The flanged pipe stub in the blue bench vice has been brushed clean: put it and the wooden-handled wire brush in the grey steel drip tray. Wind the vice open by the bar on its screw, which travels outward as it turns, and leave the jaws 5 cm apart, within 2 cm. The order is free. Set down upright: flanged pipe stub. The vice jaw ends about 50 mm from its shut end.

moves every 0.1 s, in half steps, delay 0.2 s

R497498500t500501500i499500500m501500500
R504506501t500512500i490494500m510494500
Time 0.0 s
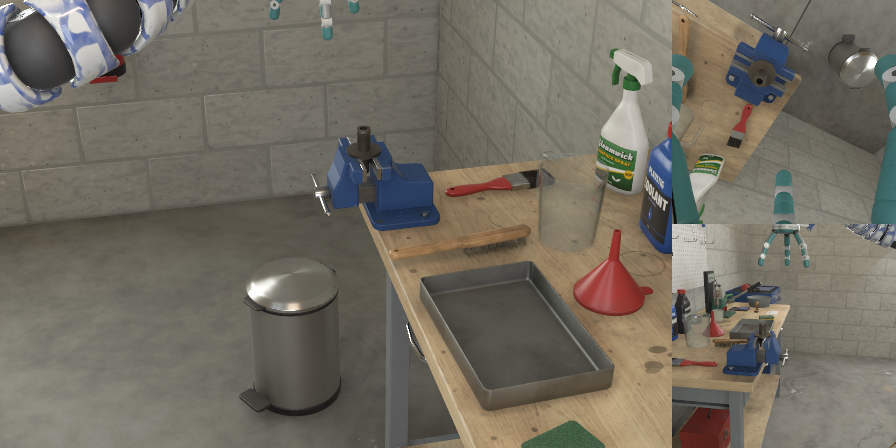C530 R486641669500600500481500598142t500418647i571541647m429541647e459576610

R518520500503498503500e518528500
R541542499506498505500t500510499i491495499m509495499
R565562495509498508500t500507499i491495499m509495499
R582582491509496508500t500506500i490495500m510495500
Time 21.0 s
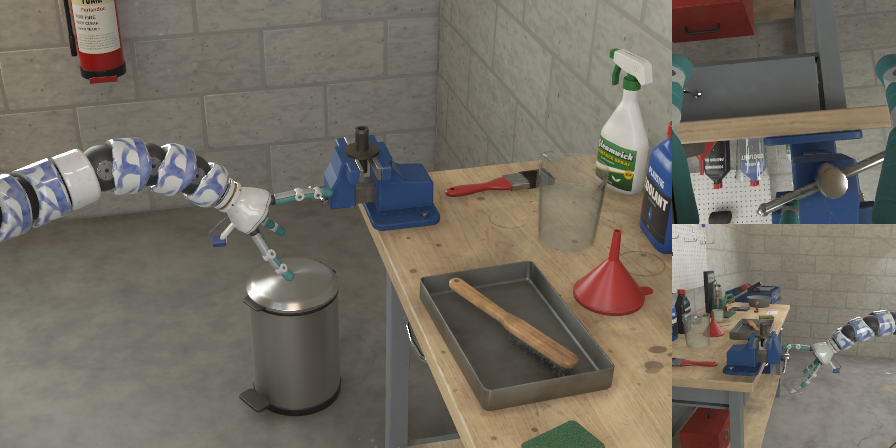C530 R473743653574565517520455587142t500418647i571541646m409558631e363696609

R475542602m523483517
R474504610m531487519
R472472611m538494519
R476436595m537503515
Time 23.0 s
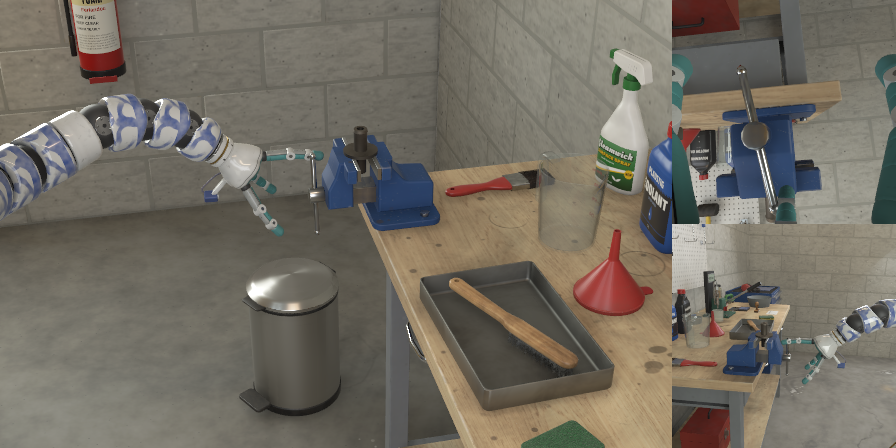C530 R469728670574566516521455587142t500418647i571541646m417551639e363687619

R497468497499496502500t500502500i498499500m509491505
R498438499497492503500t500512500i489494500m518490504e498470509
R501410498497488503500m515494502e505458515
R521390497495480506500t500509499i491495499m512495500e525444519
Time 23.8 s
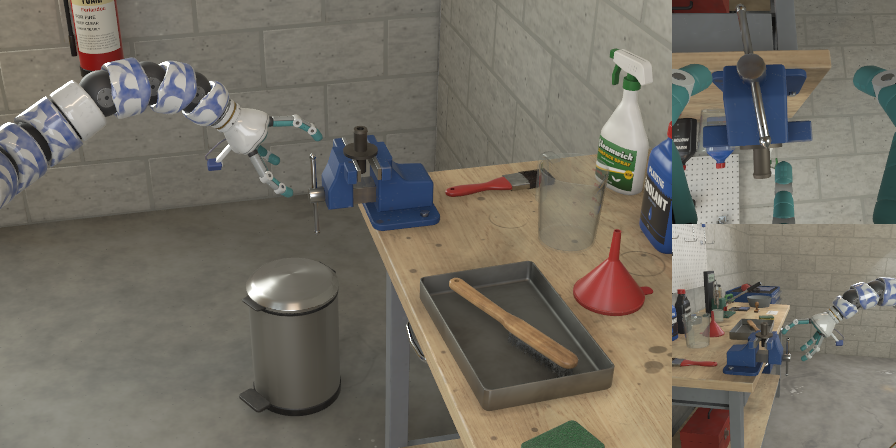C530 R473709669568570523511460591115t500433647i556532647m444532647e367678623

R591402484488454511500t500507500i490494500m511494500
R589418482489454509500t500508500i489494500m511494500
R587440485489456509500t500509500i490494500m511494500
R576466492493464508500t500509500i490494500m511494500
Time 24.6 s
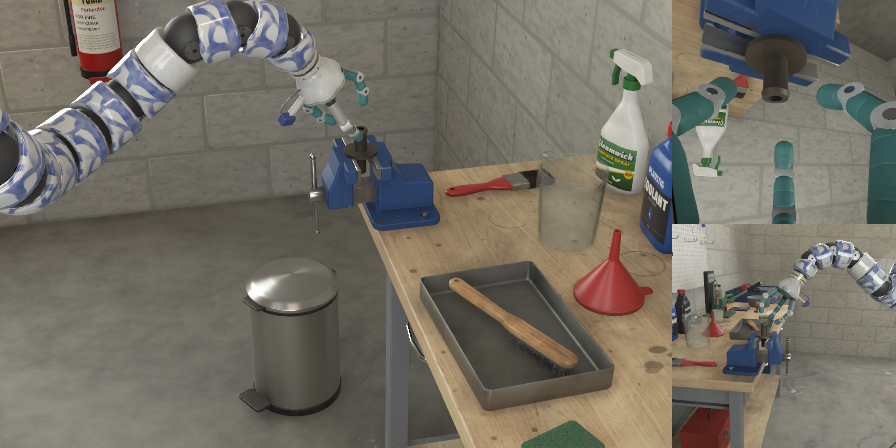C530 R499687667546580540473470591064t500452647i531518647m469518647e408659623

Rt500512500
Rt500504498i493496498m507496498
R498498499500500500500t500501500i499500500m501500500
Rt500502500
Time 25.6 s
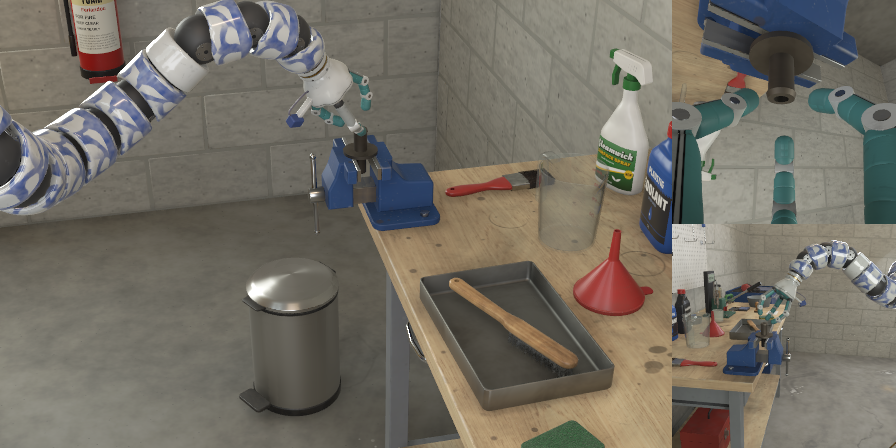C530 R501688667544580540471470591046t500469647i527515647m474515647e412659621

R502522504
R505534504
R506542505t500506500i495497500m505497500
R506542505t500512500i490494500m510494500
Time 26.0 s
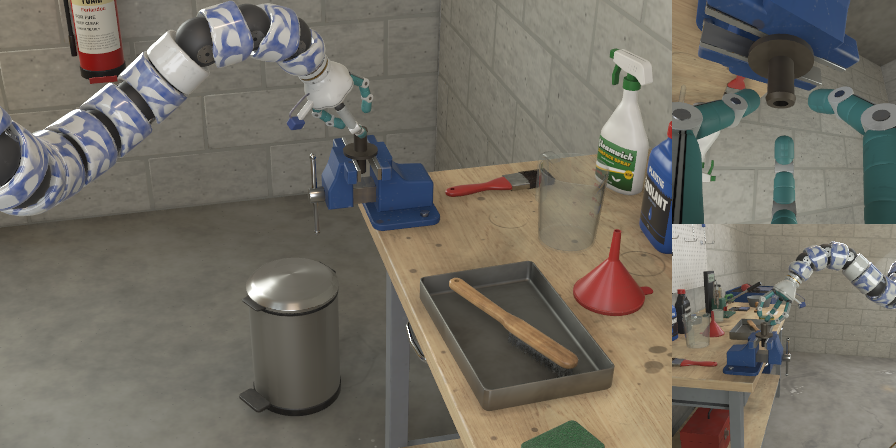C530 R502690668544580540471470591044t500470647i526515647m474515647e412660621

R505536504t500512500i490494500m510494500
R502524504t500509500i492495500m508495500
Rt500503498i495496497m507496497
Rt500509494i488492492m515491491
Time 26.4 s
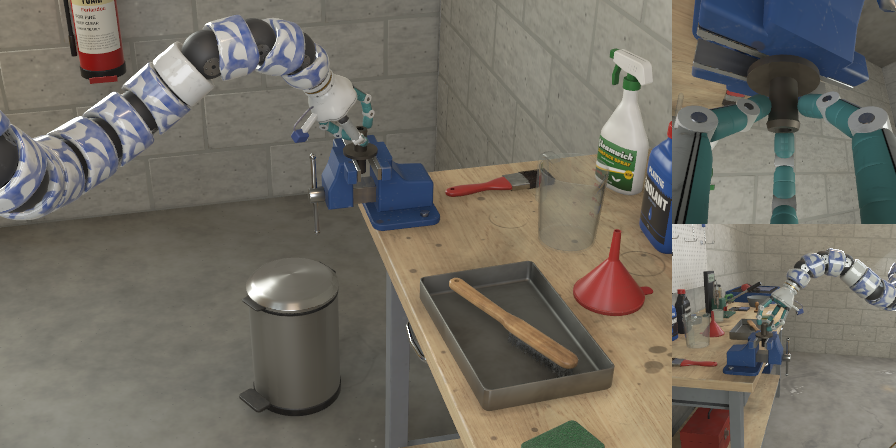C530 R503696668544580540471470591025t500480647i517510647m481512648e413663620

Rt500515491i481488487m522487485
Ri482488489m520488487
Rt500514494
Rt500513494i483488490
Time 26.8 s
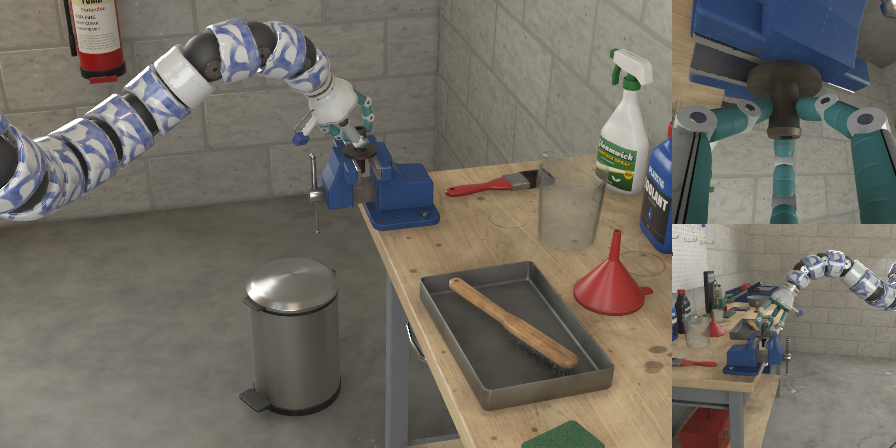C530 R503697669544580540471470591022t500482645i515510645m483510646e413664619

Rm520489488
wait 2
R498482499
R498462499e500474506
R498438499t500511495i487489492m516492490e504460511
R501424496t500513494i484489490m516492491
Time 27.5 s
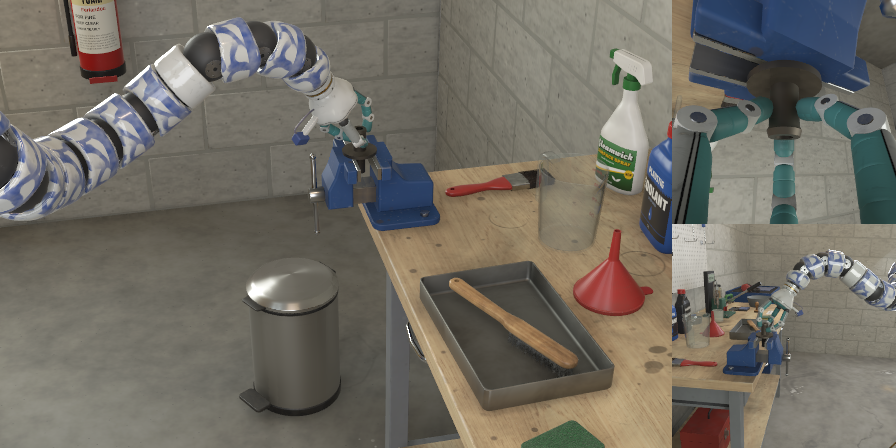C530 R503697669544580540471470591021t500482645i515510645m483510646e414664619

R522426474t500515493i482489489m517491490
R546436453499500502500m516491490
R571456427
R583476411497502503500
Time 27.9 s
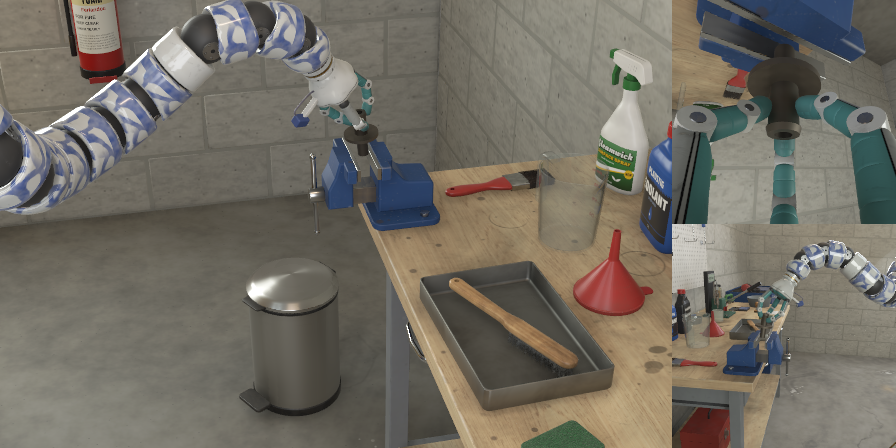C530 R504687668544580540471470591021t500481646i516509645m485509645e415658621

R587496400
R586506398497500503500
R586516398497500503500
R586522398497500503500i483488489m515491491
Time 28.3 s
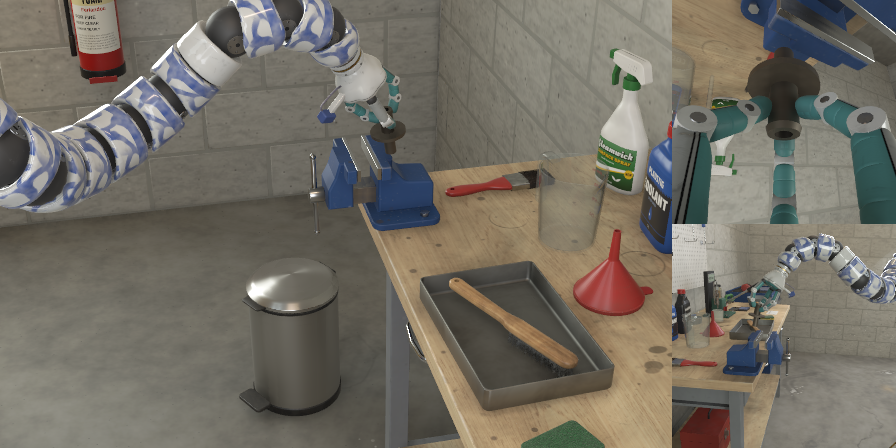C530 R517682655543581539472471591020t500481646i516509645m485509644e429655614

R585528396497500503500
R581530395497500503500
R579534394497500503500e576506412
R576538397496500502500
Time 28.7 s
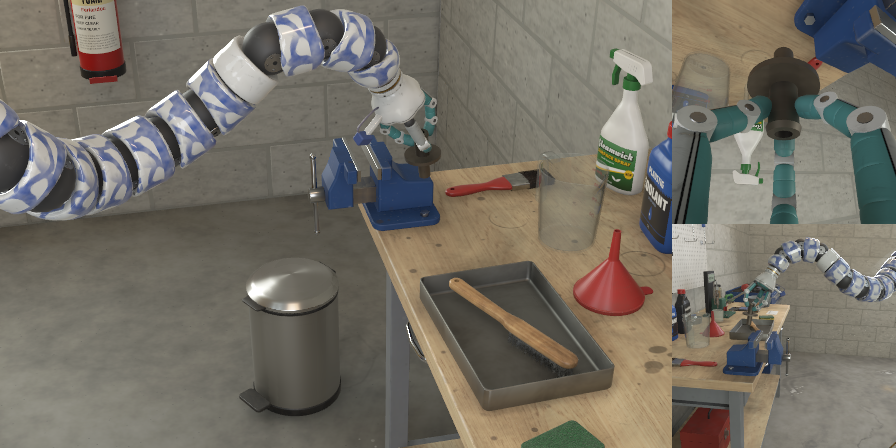C530 R531686638541583538473472592020t500481646i517509645m485509644e443656601

R575540395496500502500t500515492m514491492
R573540394497500503500
R571544394497500503500
R569544393497500503500
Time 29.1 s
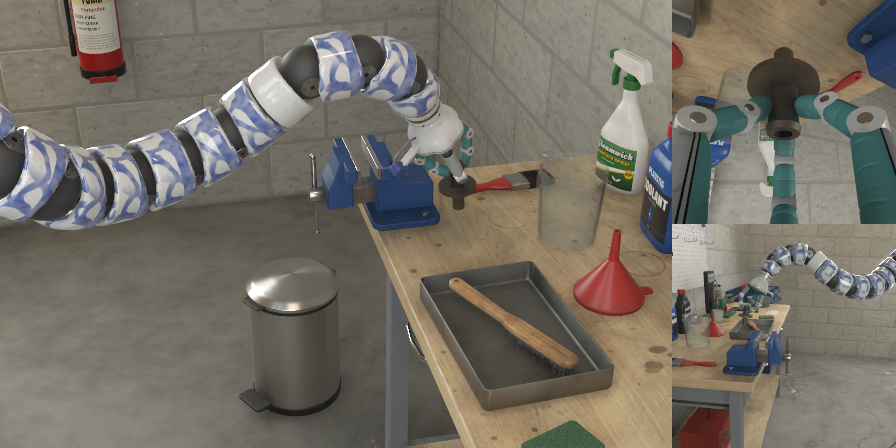C530 R545693621540584536473473593021t500481646i517509645m485509644e455658586

R564542399
R557538407499500502500
R547528424
R531522443499500502500
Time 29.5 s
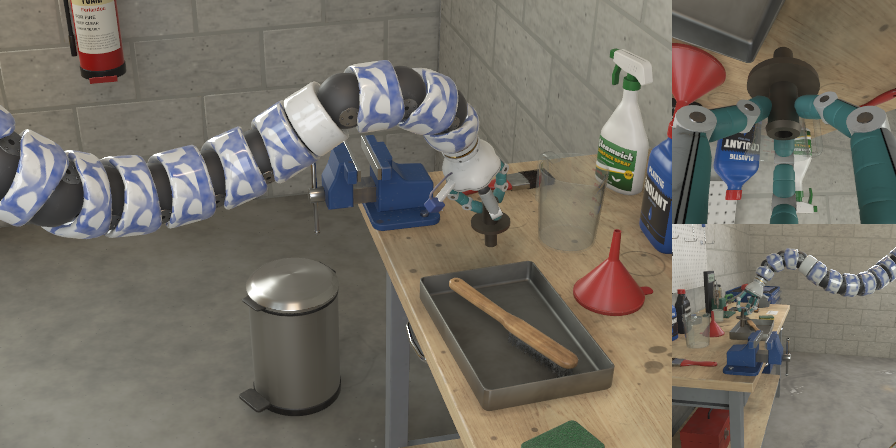C530 R556701603538586535473474593021t500481645i517509645m485509644e466659570

R516512469
hold
R500498497
hold
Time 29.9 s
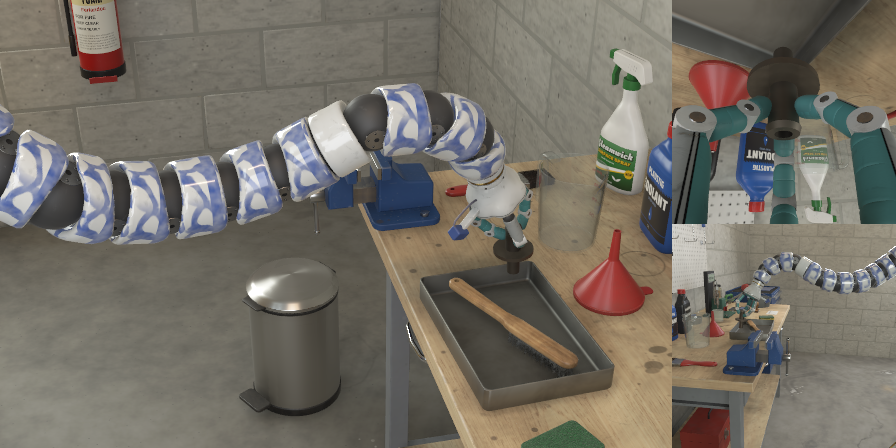C530 R563705592537586534474474593021t500481645i517509645m485509644e472659559

hold
hold
Rt501516492i483488489m513491493
hold
R496496505
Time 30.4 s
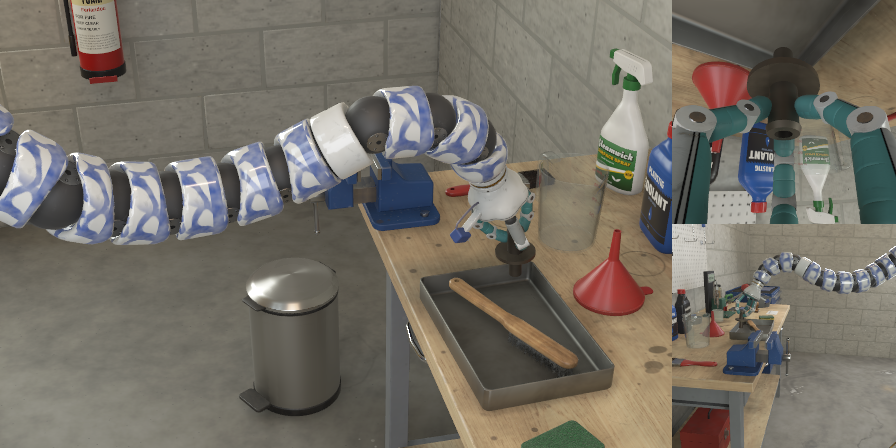C530 R564705592537586534474474593021t500481645i517509645m485509644e473659558

hold
hold
R497496503
hold
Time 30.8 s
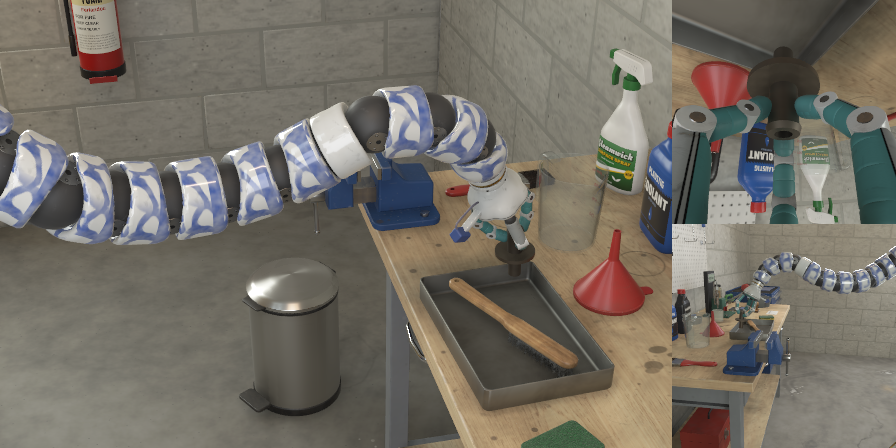C530 R563705592537586534474475593021t500481645i517509645m485508645e473659559

hold
R500512503497500503500
R503532503495500506500
R503548503492500509500
R504554501492500509500
R503544500
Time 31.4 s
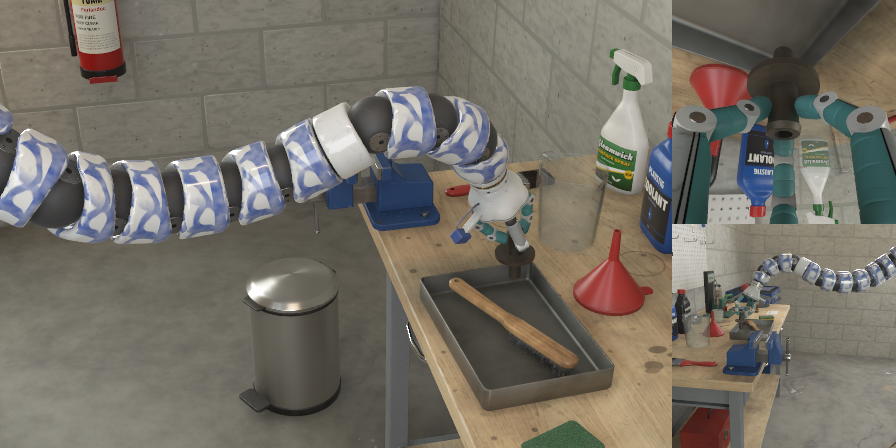C530 R564708593536587533474475593021t500481645i517509645m485508645e474659558

R499534502t501512494i487490492m509493495
R496516502499500502500t500504499i495496498m503498499
Rt500499500i501501500m499501500
R497496503t500497500i503502500m498502500
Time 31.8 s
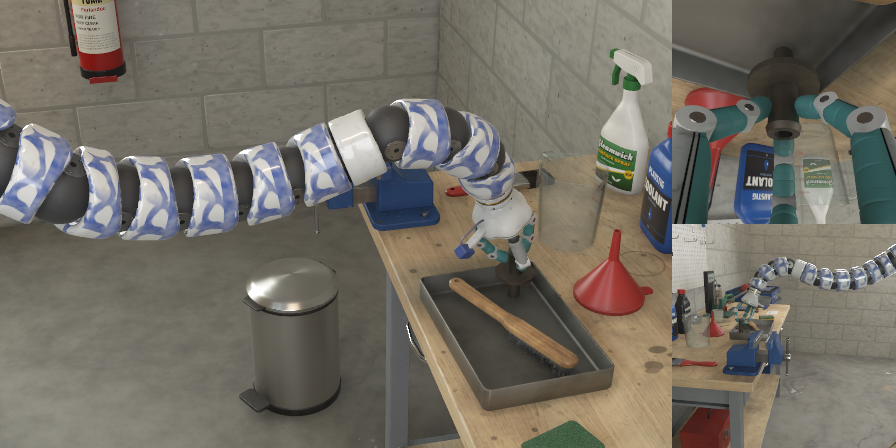C530 R565716593532590530475477594021t500481645i517509645m485508645e477659557

Rt500496500i504502500m496502500
R499496502t500492500i507505500m492505501
Rt500494500m492505501
Ri504503501m494503501
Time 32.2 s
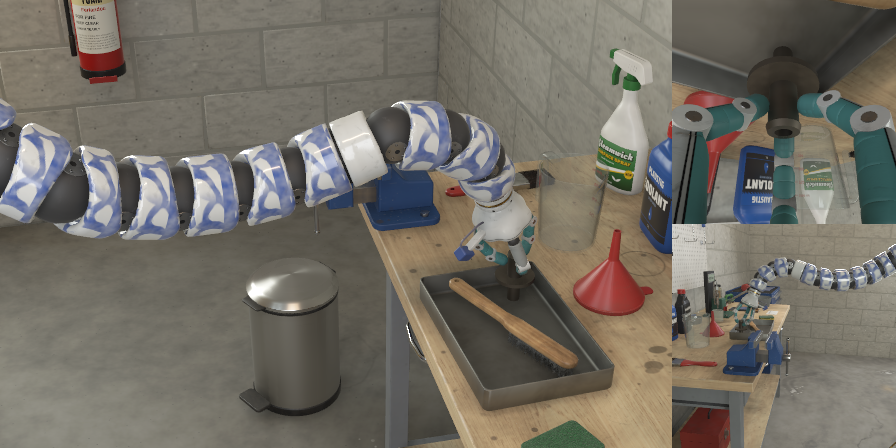C530 R565717593532590530475477594027t500477646i519510646m482510645e477659557

hold
hold
R494480500t500495500i504503500m496503500
R493462499t500493501i505503500m494503500
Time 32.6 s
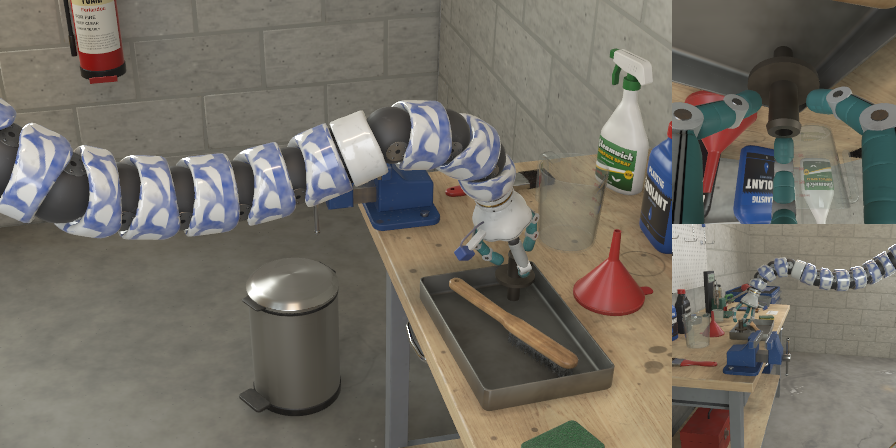C530 R565717593532590530475477594042t500471646i525514647m475514646e477659557

R485440503498498499500t500482501i515509500m485509500
R471430509497496497500t500473500i523513500m477513500
R441444528493488496500t500466500i530518500m470517500
R414466544488482495500t500468500i529517500m471517500
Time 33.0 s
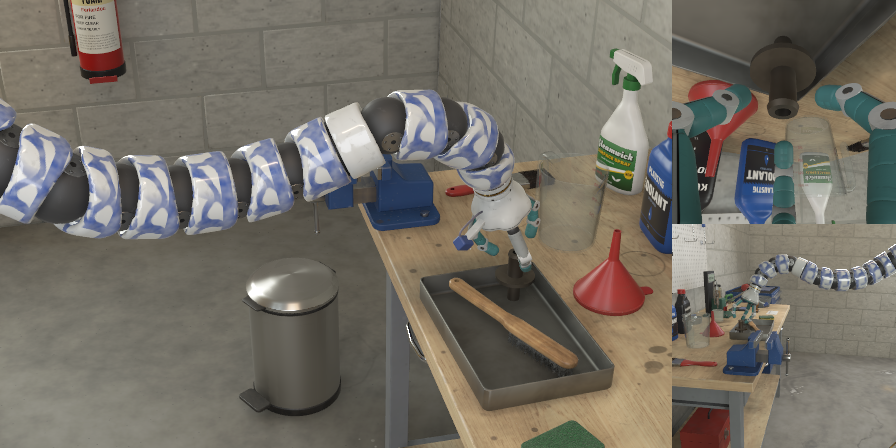C530 R563710592532590530474478594066t500458647i535520647m465520647e476658558

R392490560484474494500i522513499m478513499
R381506566482472493500e398536615
R379520569481468489500t500494499e389542613
R377530571479466487500
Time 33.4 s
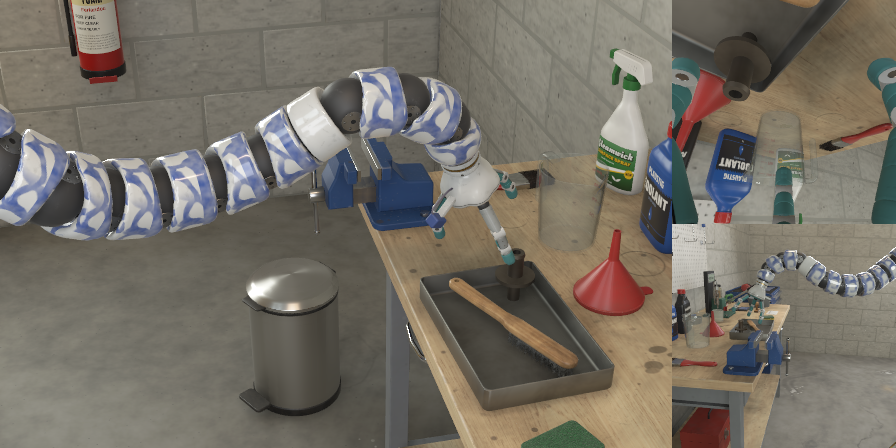C530 R550705599532590528464484592142t500422647i569540647m431540647e466660570

R380540571479462484500t500498500
R383544568478462483500
R387548566477462480500t500501500
R388550565477460480500
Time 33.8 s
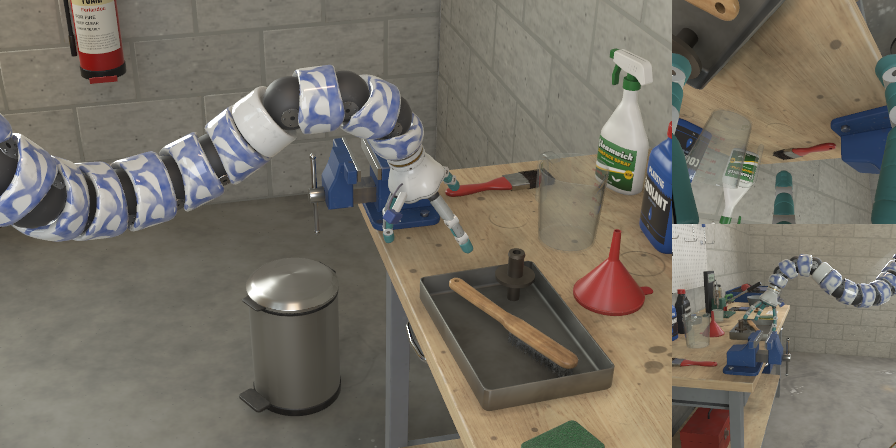C530 R531710611535590525446497584142t500417647i571541647m429541646e447668587

R392552560477462480500
R395552560479462479500e378562537
R396556558478462476500e374562529
R402554555480462474500
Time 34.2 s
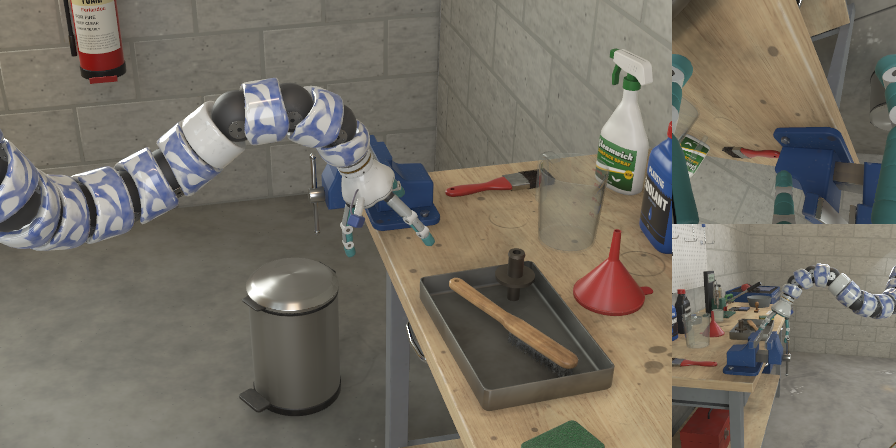C530 R514718621539589523430513570142t500418647i571541647m429541646e427678597

R403558556478462476500
R405560558480462474500
R408556558483464474500
R407560555483464474500
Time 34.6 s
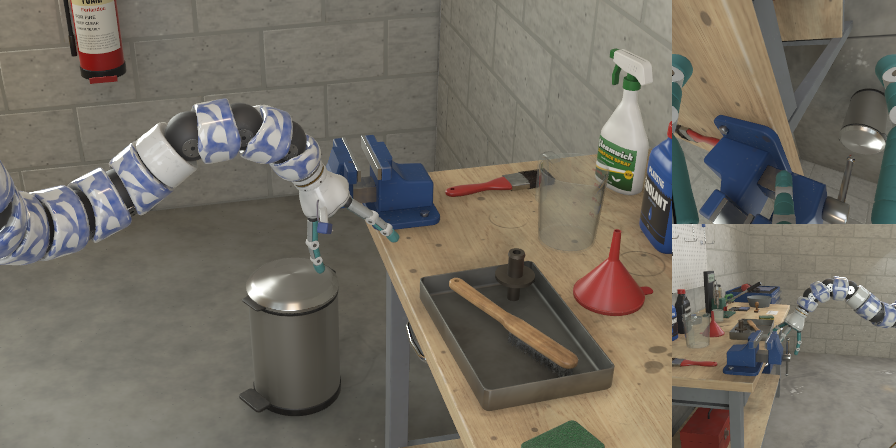C530 R498727630547586522420531551142t500418646i571541647m429541646e407689601

R410556557484464473500e392556481
R410556557484462473500e396552479
R412558556484462473500
R415556556485464471500
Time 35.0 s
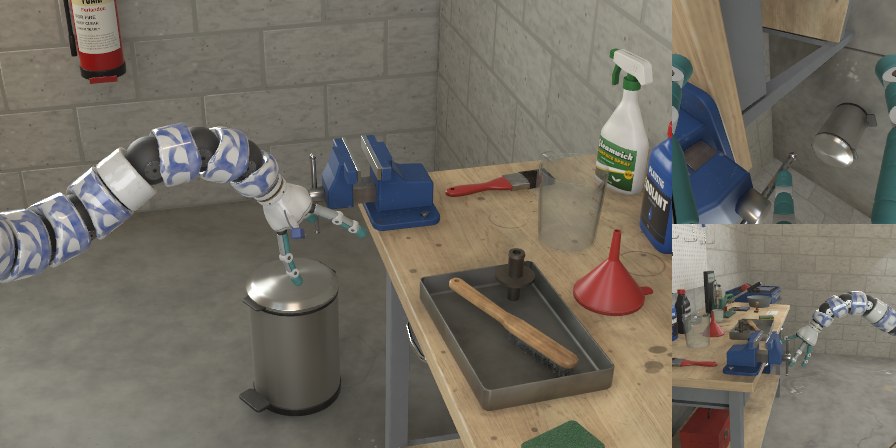C530 R484737639554581524417547530142t500418646i571541647m429541647e389699599

R431554567492470472500
R449554575500476473500
R472546571506484478500
R490532560507490482500
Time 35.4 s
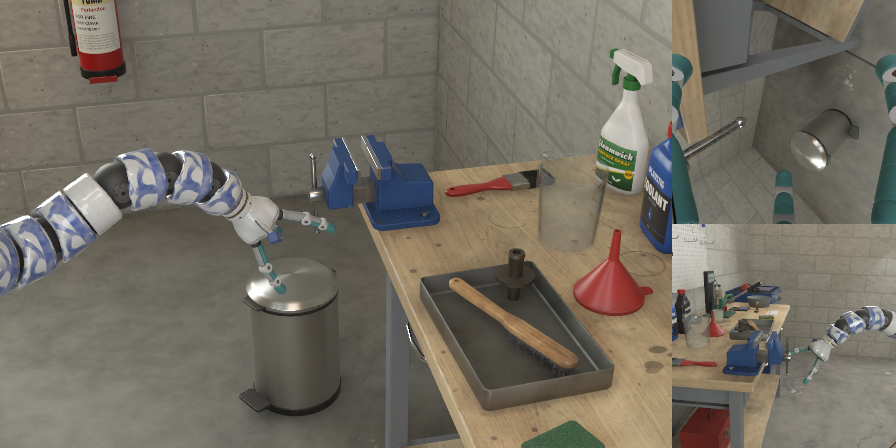C530 R471746649561574529422561510142t500418646i571541647m429541647e374707595

R501516541508496488500
hold
hold
hold
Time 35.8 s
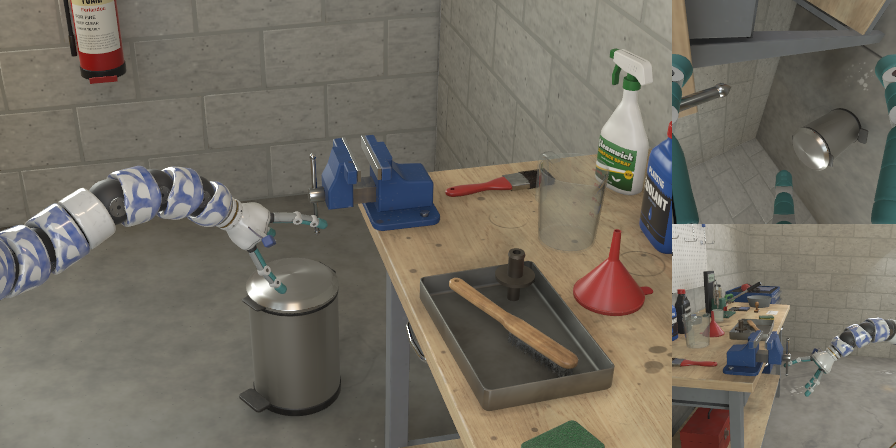C530 R470751659566567534427568508142t500418646i571541647m429541647e371712594

hold
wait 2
R500500497
R501500496
hold
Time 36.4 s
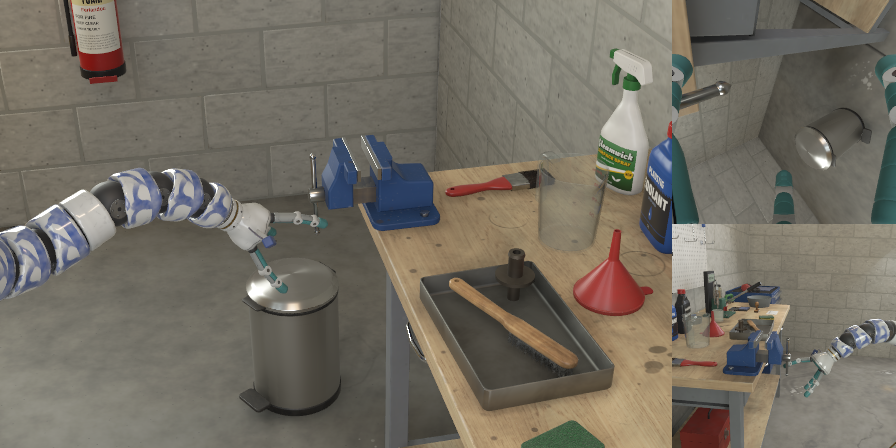C530 R470751659566566535427568509142t500418646i571541647m429541647e371712594

R500500500
hold
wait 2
R494508519e497496516
R491514540e499494528
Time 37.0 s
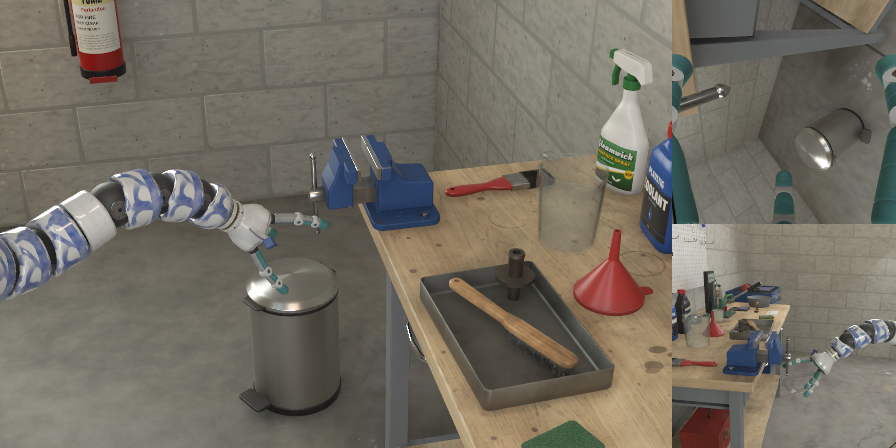C530 R470751659566566535427568509142t500418646i571541647m429541647e371712594

R485512569e502488547
R479498591e504480559
R474472600
R477442597
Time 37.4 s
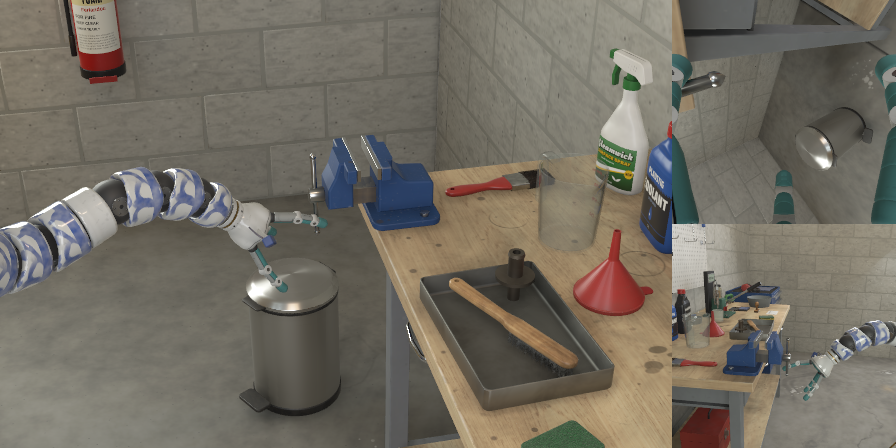C530 R470753663567566535428568509142t500416646i571541647m429541647e371711597

R483412575t500503501
R489396546
R498390506t500496499
R506392471t500494498e493458508
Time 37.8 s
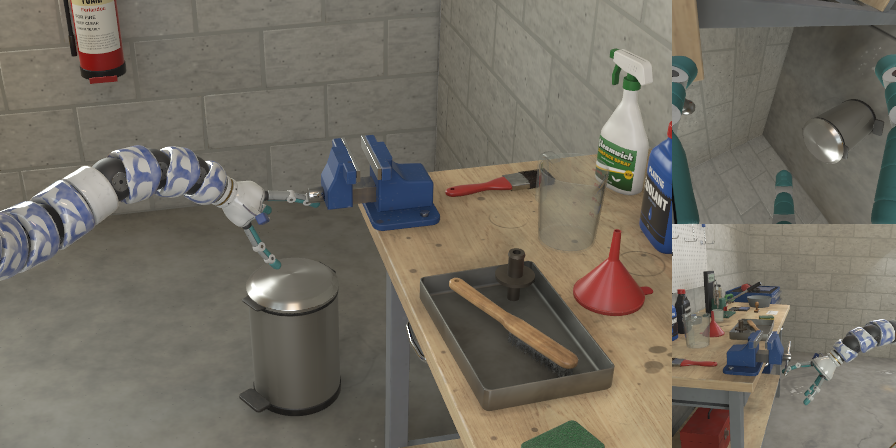C530 R466746677567566535428568511142t500422648i571541647m429541647e371706607

R514410438t500489496e492472485
R518434412t500487495e492486467
R522470395t500484494e495506448
R525506389t500482493e497522436
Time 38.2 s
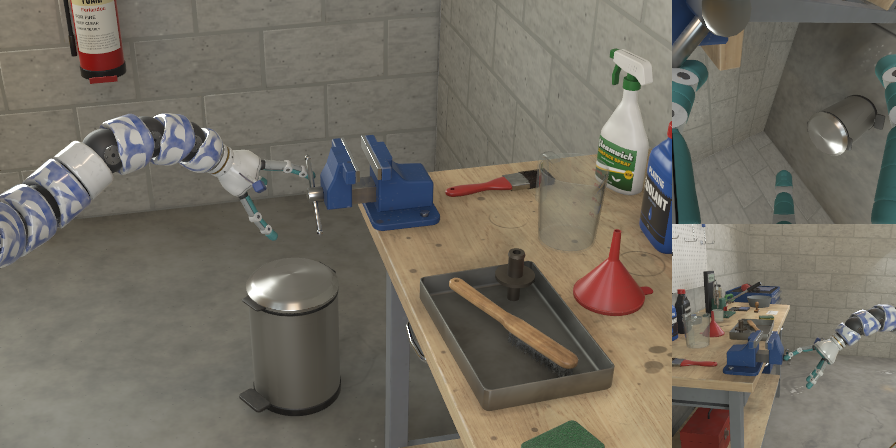C530 R465731676566567535427568509141t500428650i571541647m429541647e369700609

R521544399t500483493e495536432
R517572419t500489495e494544437
R507594453t500496498e491544452
R497608485t500502501e491542471
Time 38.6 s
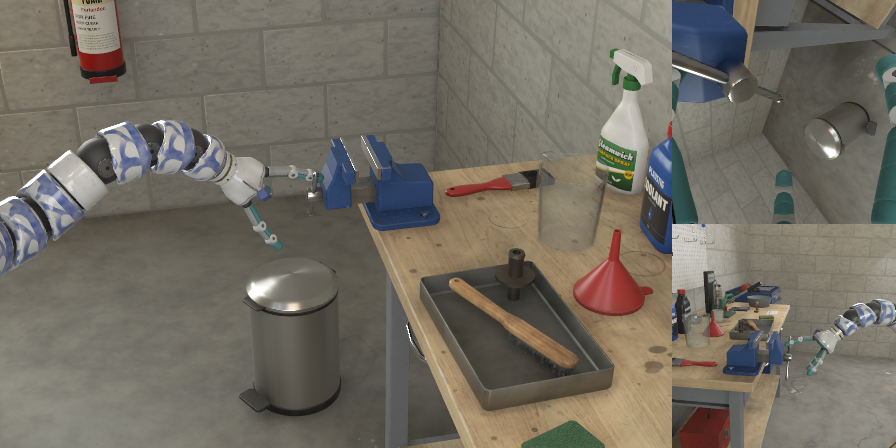C530 R469730660566566535427568507142t500412644i571541647m429541647e369702600

R492602525t500507504e494532498
R483592557t500511506e497520521
R478566587t500516508e504506544
R473538604t500518509e508492558
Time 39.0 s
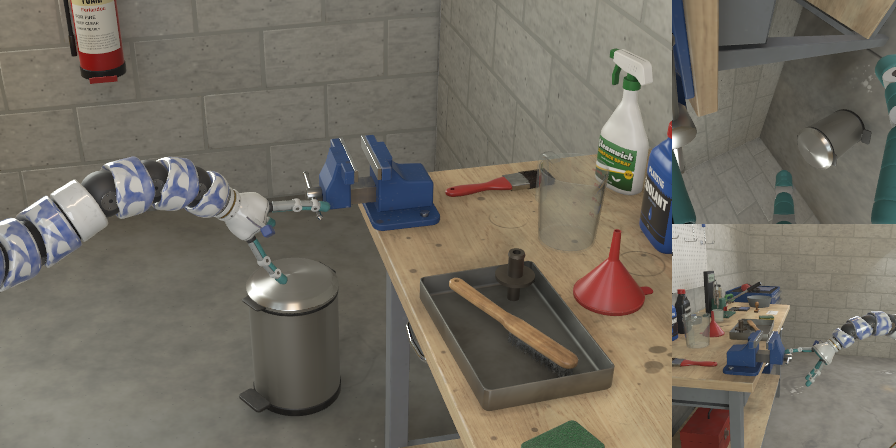C530 R470745655567566535428569508142t500402639i571541647m429541647e368709594

R474496612t500520509
R471462607t500517507
R478426584t500514505
R487402558
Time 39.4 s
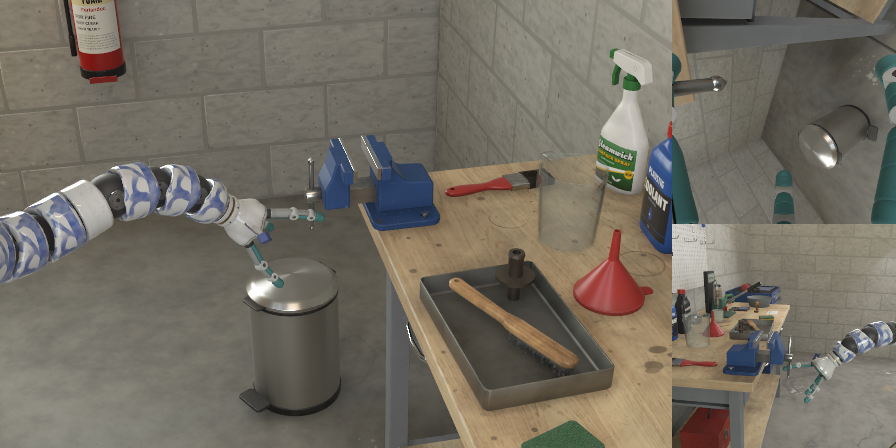C530 R467753669567566535428568511142t500414645i571541647m429541647e368709602

R493392520t500498499
R500392484t500492497e488452516
R509402450t500488496
R516424421t500481495
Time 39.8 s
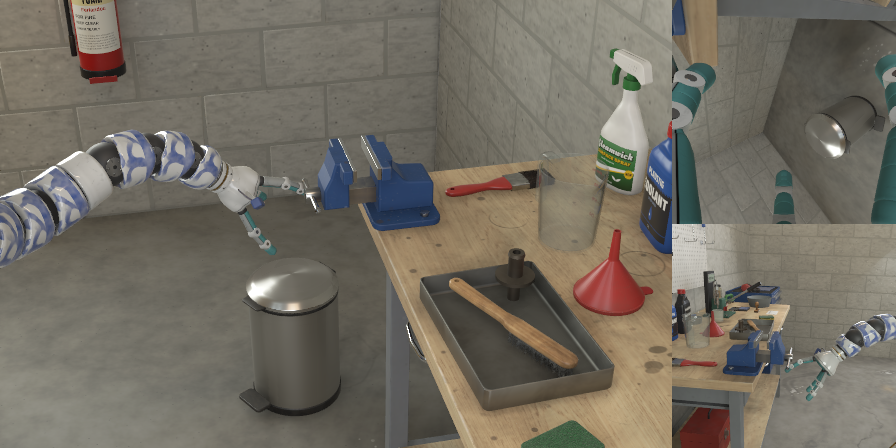C530 R464740679566566535427568510138t500433651i571541647m429541647e368702610

R523458398t500478494
R526492388t500475492e495516442
R528530392t500476491e496528438
R525562408t500479491e505548430
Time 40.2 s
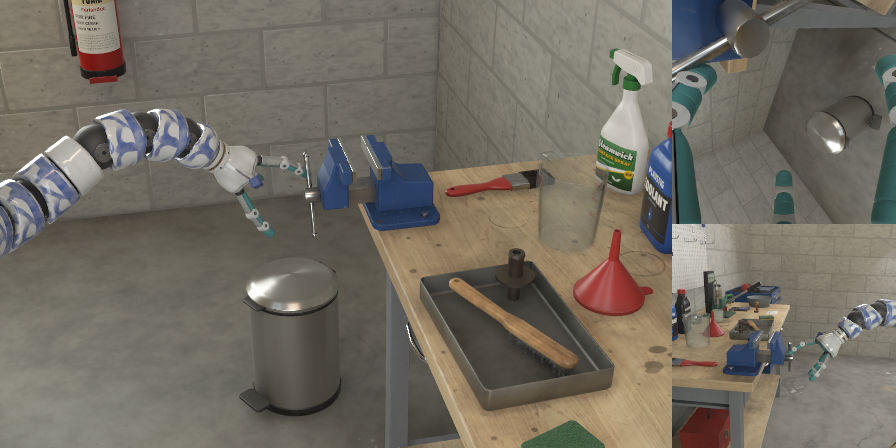C530 R464727670566566536427568508139t500432651i571541647m429541647e366698608

R511588438t500490494e509560431
R502604470t500498498
R495604509t500504502
R487598542t500509505
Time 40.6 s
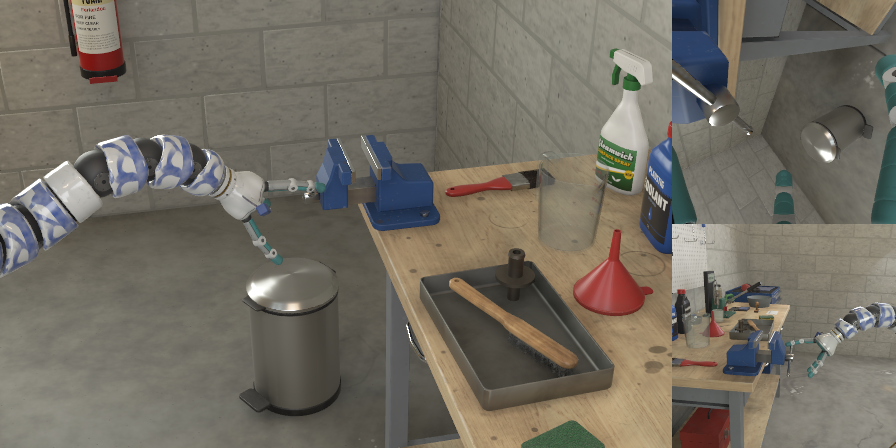C530 R468735655566566535428569507142t500405640i571541647m429541647e367705597

R480578575t500514508
R476550598t500519510e505496555
R472512611t500521510
R471476613t500520509
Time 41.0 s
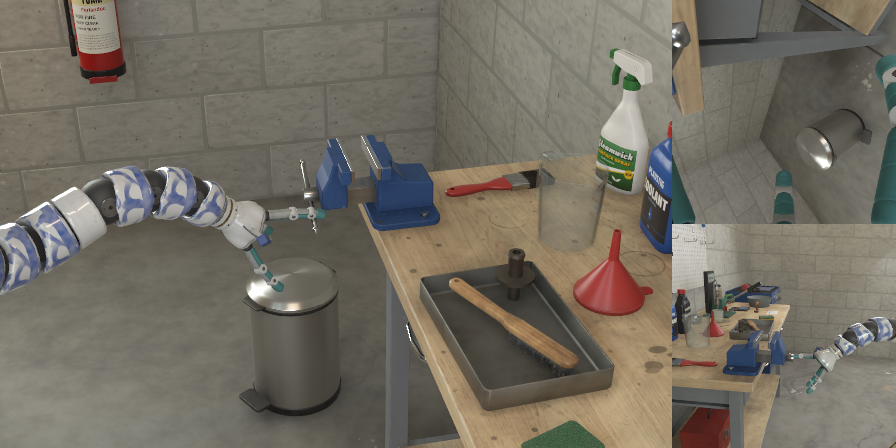C530 R468750658567565534428569510142t500402638i571541647m429541647e367711595

R471440597t500517507
R481412574t500511504
R491394537t500503501
R499388502t500495499e491450526
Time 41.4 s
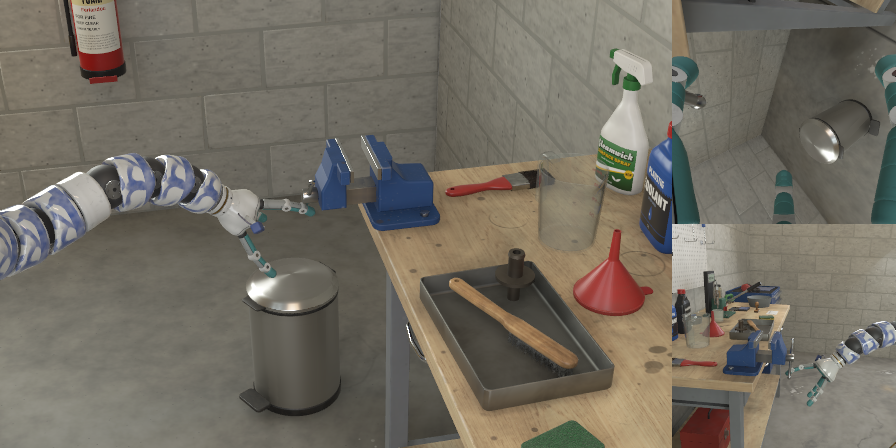C530 R464750675567566535427568511142t500425649i571541647m429541647e368707605

R506396463t500490498e486458504
R512412434t500484496e488472484
R518444407t500481494e490492462
R523476391t500478492e493510447
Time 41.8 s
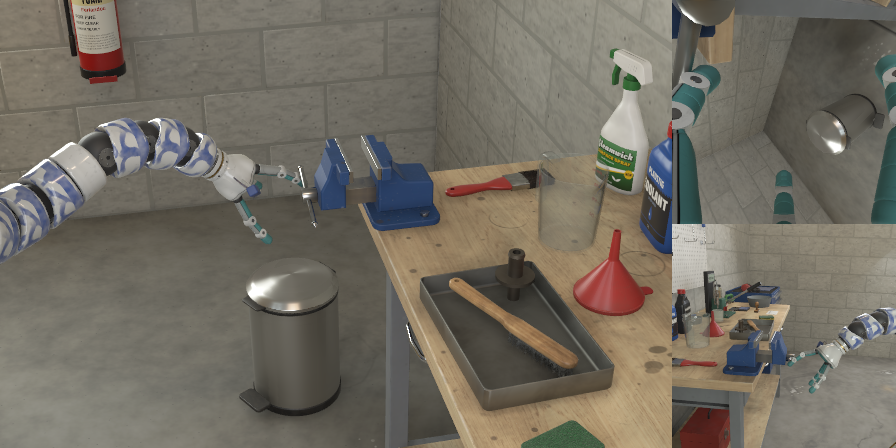C530 R462734678566566535427568509136t500435652i571541647m429541647e366700610

R525516389t500477491e496524438
R524548399t500478491e497534436
R517578425t500486494e495542442
R504598456e491544455
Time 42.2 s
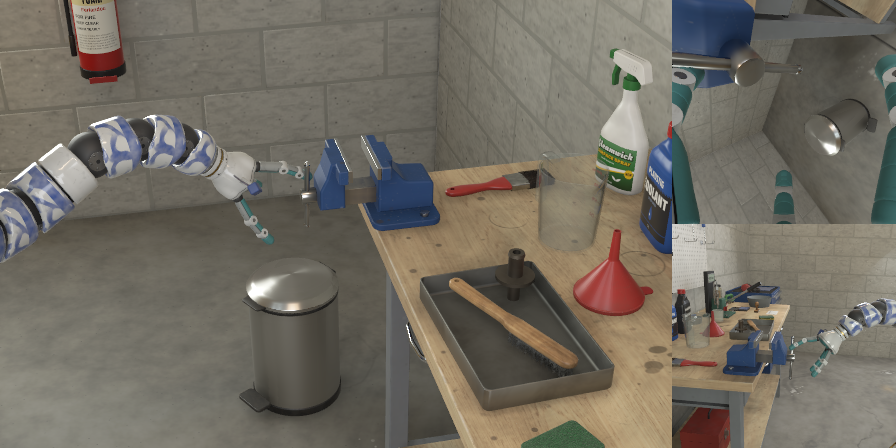C530 R465728663566566536428569507142t500420647i571541647m429541647e365700603

R497604495t500502501e493540478
R491602529t500507504e497530500
R482588564t500512506e500518524
R476566588t500516508e506506542
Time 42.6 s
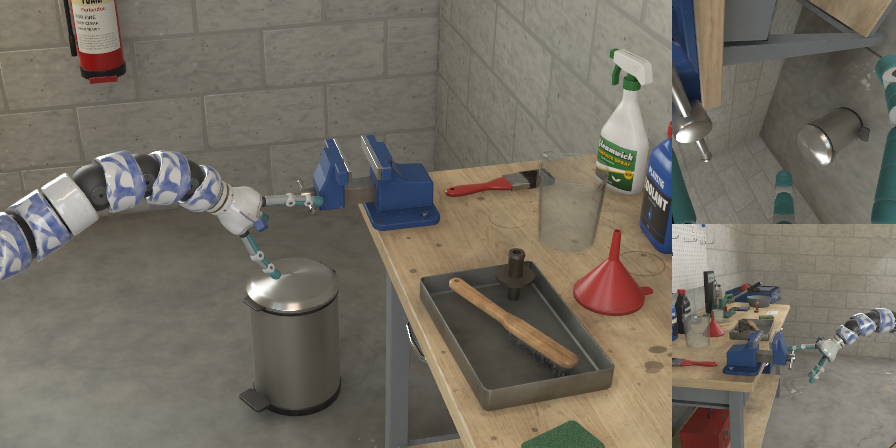C530 R467741654567566535428569508142t500403639i571541647m429541647e364707595

R474536597t500519509e509494550
R475508592t500521509
R479498567t500518507
Rt500514505
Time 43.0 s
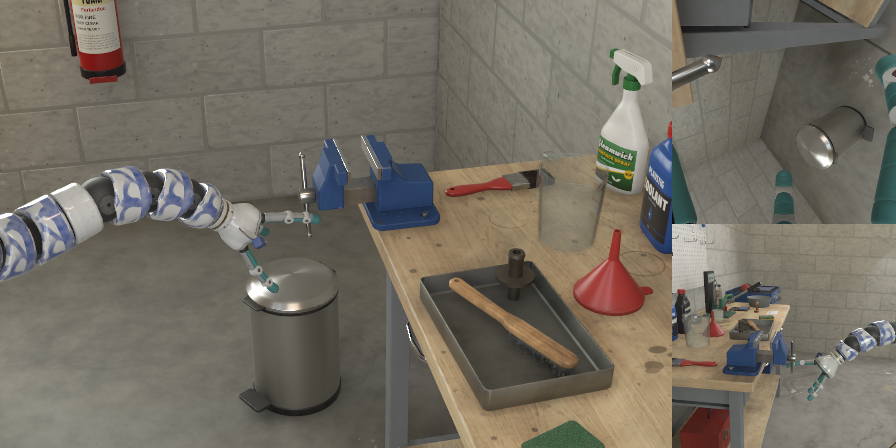C530 R465753664567566535428568511142t500409642i571541647m429541647e365709600

R495496515
Rt500495499
R499498502t500491498
Rt500490497
